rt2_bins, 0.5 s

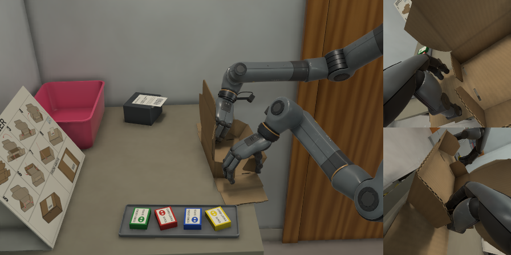R 636 -91 800, 39 19 -90, -28 96 8, 0, tips 16 37 122, 24 50 123, 6 51 122, -13 57 119. L 502 108 825, 3 0 -100, -85 -52 -2, 76, tips 17 1 123, 28 -94 124, 6 -89 125, -16 -89 121. Base. Camera 314 1142 1577, 27 -82 -50, -95 -30 -3

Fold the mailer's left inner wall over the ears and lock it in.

0 128 128 128 128 128 128 255 128 128 128 128 128 128 128 128 128 128 128 128 123 128 126 130 124 128 59 128 129 128 128 127 128 128 125 128 128 126 128 128 128 128
